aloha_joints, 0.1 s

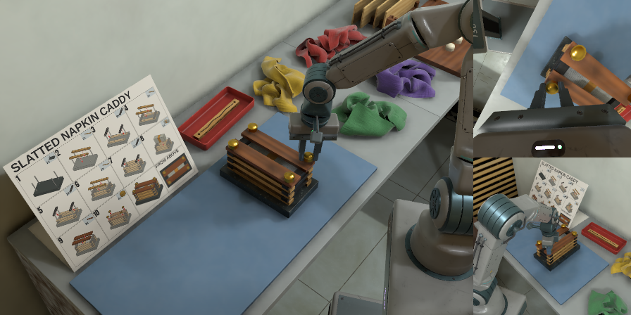R joints 83 21 67 128 -26 46 -103, 397 -150 144, 1 1 -100, 97 24 2, 24. Torso joints 502. Base. Camera 350 760 1091, 17 -66 -73, -97 -24 0
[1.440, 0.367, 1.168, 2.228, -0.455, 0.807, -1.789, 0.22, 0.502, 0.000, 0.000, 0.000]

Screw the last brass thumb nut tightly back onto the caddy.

[1.348, 0.299, 1.035, 2.232, -0.348, 0.772, -1.407, 0.00, 0.502, 0.000, 0.000, 0.000]
